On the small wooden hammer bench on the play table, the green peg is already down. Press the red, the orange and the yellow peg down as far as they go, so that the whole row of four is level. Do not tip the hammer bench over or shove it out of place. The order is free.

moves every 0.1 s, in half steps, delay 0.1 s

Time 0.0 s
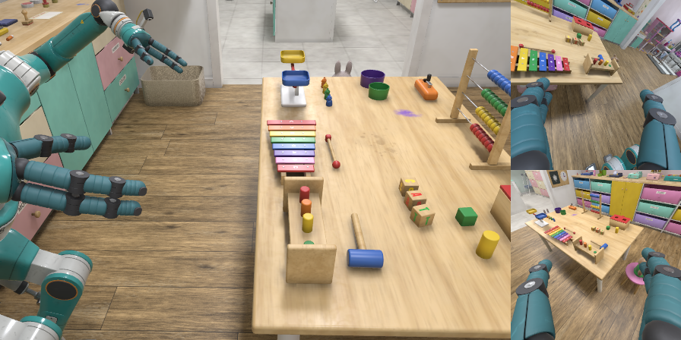C535 R456563340571541557563499422126t500425646i512574647m488574647e386597269 L440592504574544449466459415126t500575645i512426647m488426647e334606541

hold
Le508512500
L500500500e524534497
Le536548495
L500500502e540550493
Le542550491
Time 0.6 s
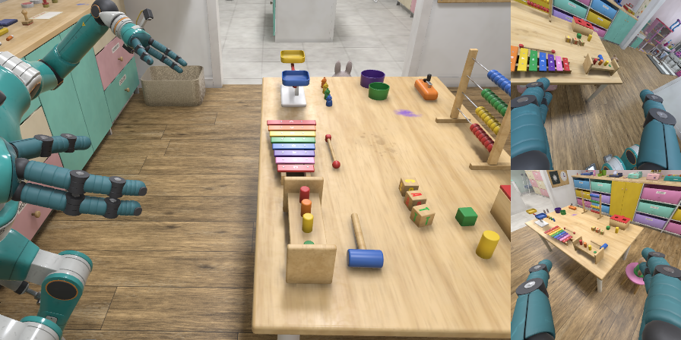C535 R456563340571541557563499422126t500425646i512574647m488574647e386597269 L440592504574543449466459416126t500575645i512426647m488426647e338612540

Le546548489
Le550548486
L500500502e550542486
Le550536486
L506500496504500500500e546526491
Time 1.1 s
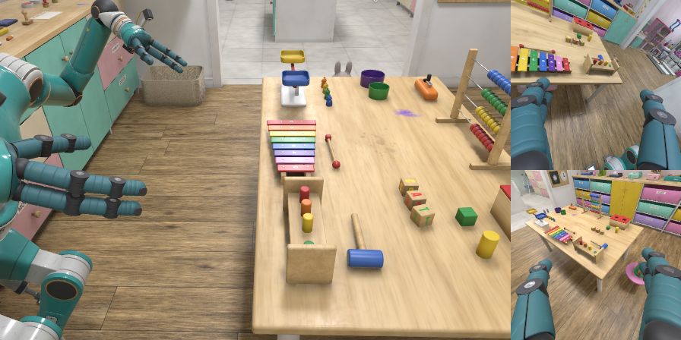C535 R456563340571541557563499422126t500425646i512574647m488574647e386597269 L440592504574544449466458416126t500575645i512426647m488426647e351625537

L518502487508504498500
L533504479514510498500
L549508470518514497500
L563510460522516497500
L571512454526518497500
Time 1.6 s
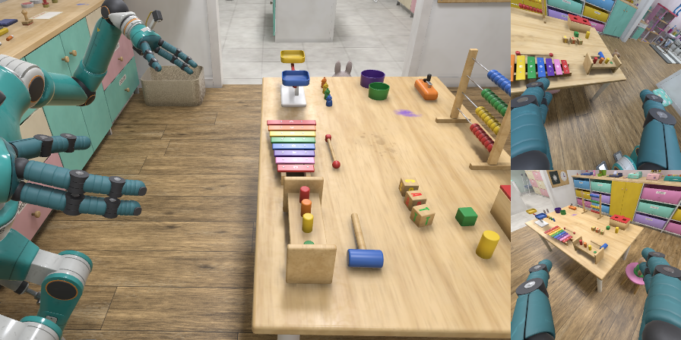C535 R456563340571541557563499422126t500425646i512574647m488574647e386597269 L449593499571548448459469415126t500575645i512426647m488426647e361625538

L575512452530520497500
L575512452530522495500
L575512452528522495500
L576514450528522495500e568436502
L574514450528520495500e574434494
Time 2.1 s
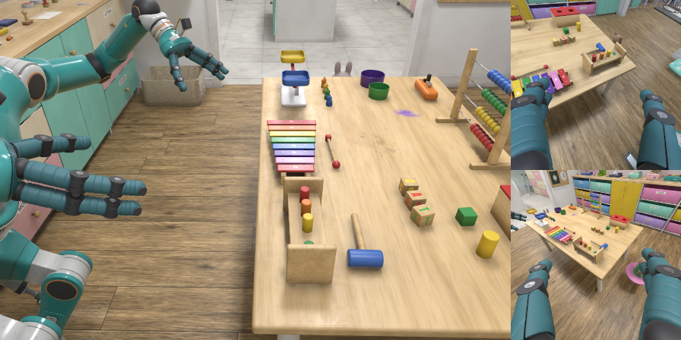C535 R456563340571542557563499422126t500425646i512574647m488574647e386596269 L468597486562560450442493419126t500575645i512426647m488426647e377608542

L571514452528520495500e568428490
L567514456526518495500e562428486
L563512460524518495500e565446478
L563514462522516495500e569474472
L567514458524518495500e585504457
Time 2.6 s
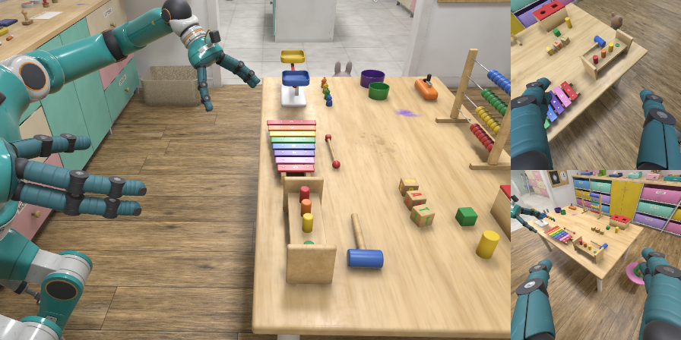C535 R456563340571542557563499422126t500425646i512574647m488574647e386596269 L487600475556571456428514431126t500575645i512426647m488426647e395591539

L573516454526520495500
L574518450528520495500
L574520450530520495500
R500500500 L574520450530520495500
L574522450528520495500
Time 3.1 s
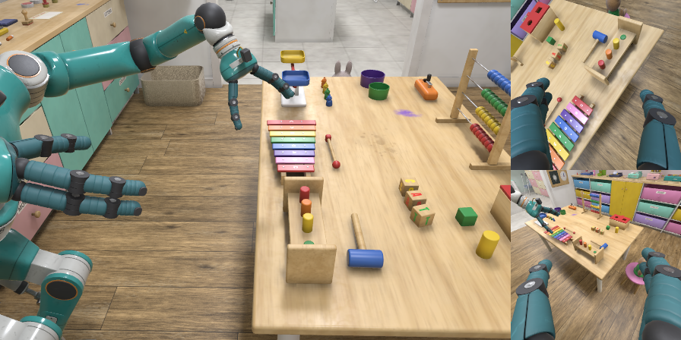C535 R456563340571542557563499422126t500425646i512574647m488574647e386596269 L506605463551579466418531452126t500575645i512426647m488426647e419593524

L574524450528520495500
L574524450530522495500
L572526450530522493500
L573528452528520493500
L573532452528520495500
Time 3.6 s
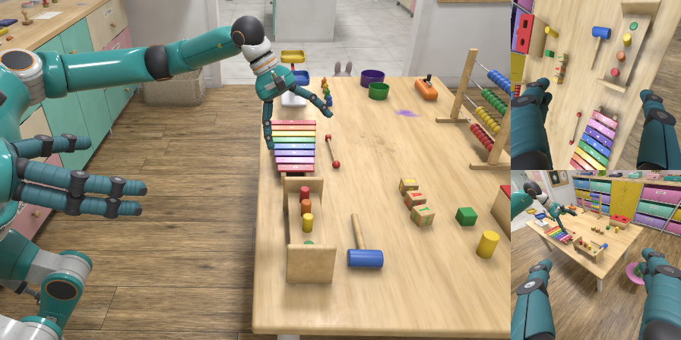C535 R456563340571542557563499422126t500425646i512574647m488574647e386596269 L526612450548585478412544480126t500575645i512426647m488426647e437591502

L571534452528520495500
L565536454526518495500
L557536462524516495500
L543534471518512495500
L531528479514510496500
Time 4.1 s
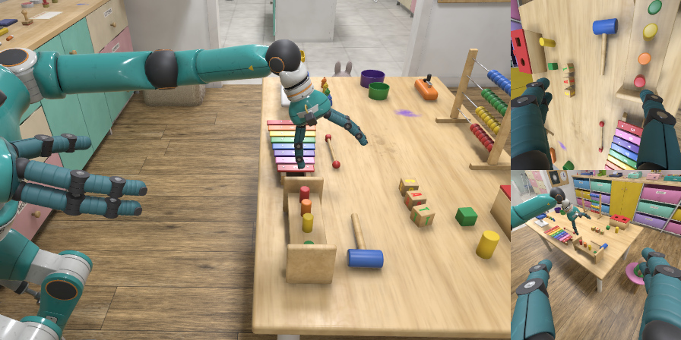C535 R456563340571542557563499422126t500425646i512574647m488574647e386596269 L542620439547588491412548506126t500575645i512426647m488426647e446585474

L518518489
L506508496
hold
L500502500500500500500
hold
